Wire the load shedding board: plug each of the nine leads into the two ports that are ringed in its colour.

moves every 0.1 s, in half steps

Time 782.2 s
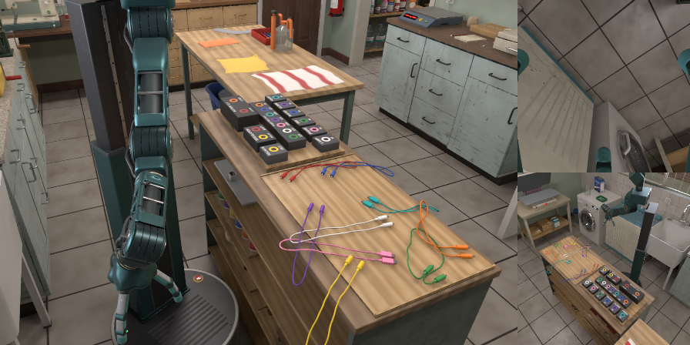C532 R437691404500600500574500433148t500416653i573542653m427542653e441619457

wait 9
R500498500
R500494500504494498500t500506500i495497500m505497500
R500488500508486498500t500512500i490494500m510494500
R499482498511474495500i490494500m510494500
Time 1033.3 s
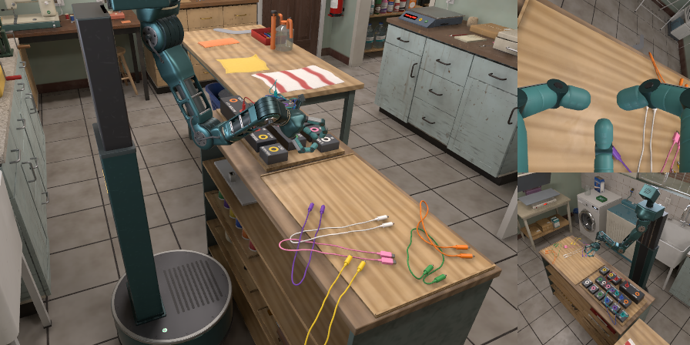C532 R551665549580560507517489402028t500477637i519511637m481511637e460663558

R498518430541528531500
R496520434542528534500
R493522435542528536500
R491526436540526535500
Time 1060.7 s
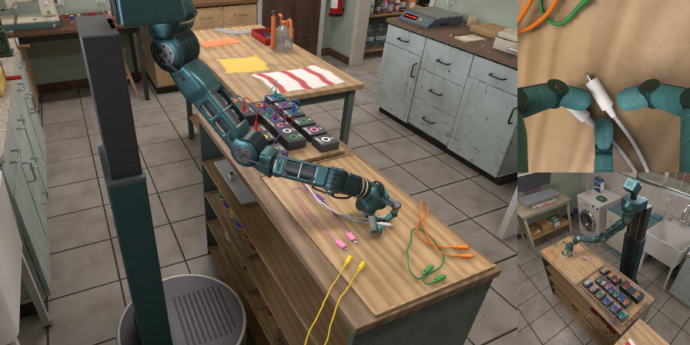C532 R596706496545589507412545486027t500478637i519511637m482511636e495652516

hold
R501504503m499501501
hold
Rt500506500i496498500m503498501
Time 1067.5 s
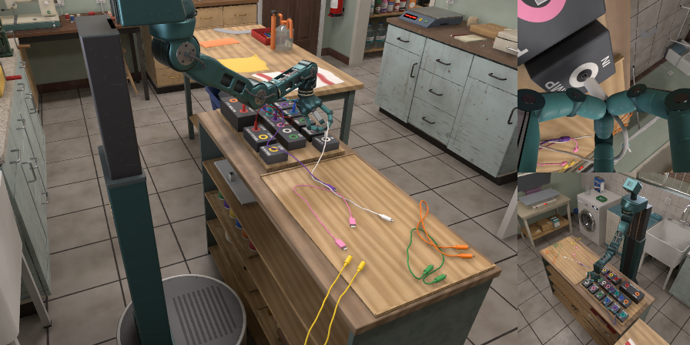C532 R567686612559573466567432470002t500493634i510506636m493504637e496638583

R503506497
R500508500
R499512504
R499518504t500506497i487492490m515492488
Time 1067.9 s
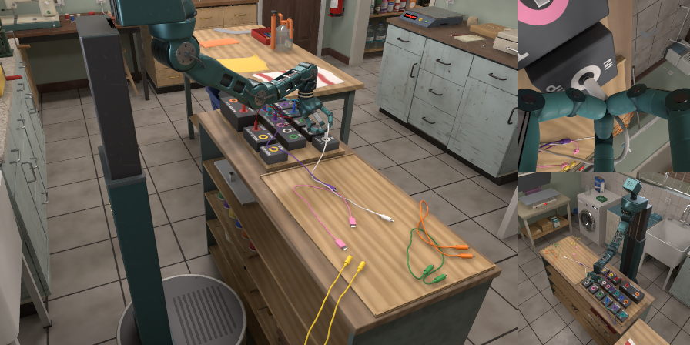C532 R568688612559573466567432470002t500493634i510506636m492504637e496638583

R499522502t500507495i485491488m516491486
R499526502t500508494i484491486m518490484
Ri483490485m519489483
R499520502t500509494
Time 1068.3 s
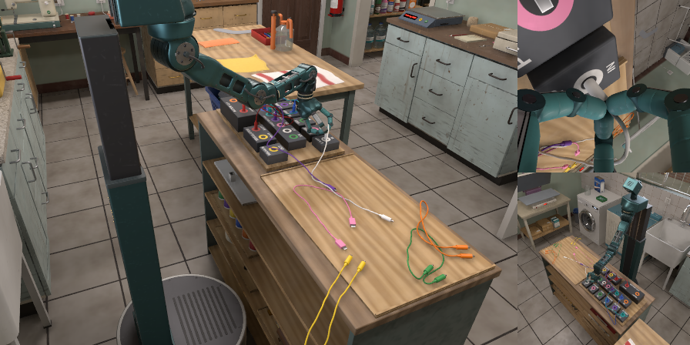C532 R568689612559573466566432470002t500493633i510506636m492504637e496638583

hold
R499518502
R499508502
R499498502
R499498502
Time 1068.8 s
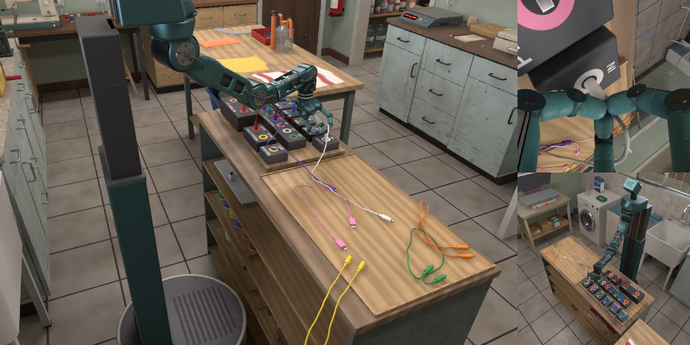C532 R567689612559573466567432470002t500493634i510506637m492504637e496638583

hold
Rt500508495i484491487m518490485
Rt500507495i485491488m517490486
R500498500t500506496i487492489m515492488
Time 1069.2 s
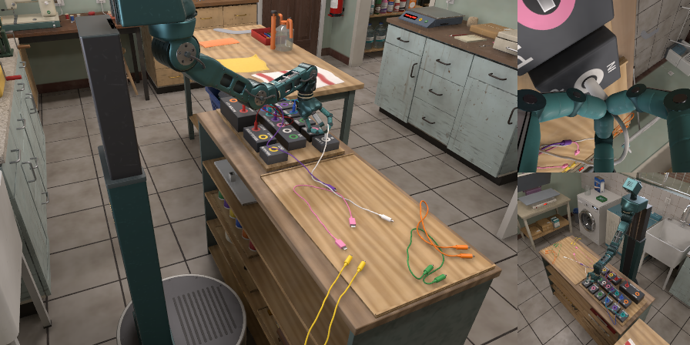C532 R567689612559573466567432470001t500493634i510506637m492504638e496638583

hold
Rt500504496i488493490m513493489
R500498500t500497499i496498495m504498494
R500496500t500489502i504503498m494504498
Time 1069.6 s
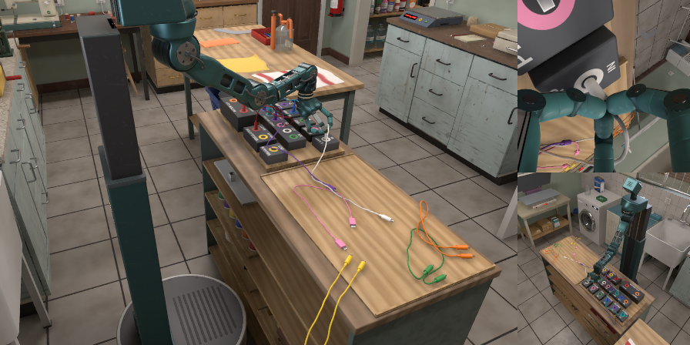C532 R567689612559573466567432470002t500493634i510506637m492504638e496639583

R499494502t500487502i508504499m490506498
R499490502i508505500m489506499
R500492500m493504501
R500490500i502501501
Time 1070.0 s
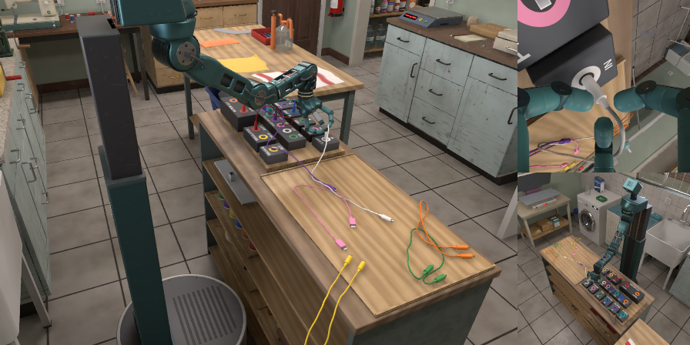C532 R567687612559573466567432470023t500480636i517510636m483510636e496638583

R497486501m500500501
R492476503
R487462506
R481446510500506494500
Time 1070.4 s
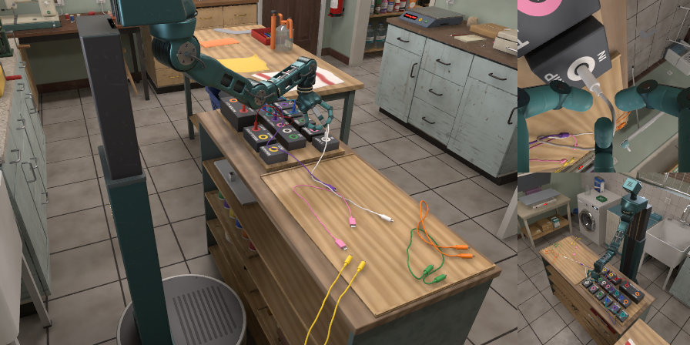C532 R566682613559573466567432470024t500480636i518510637m482510637e495638584

R477434515503516482500
R479446511503518482500
R489472506502510490500
hold
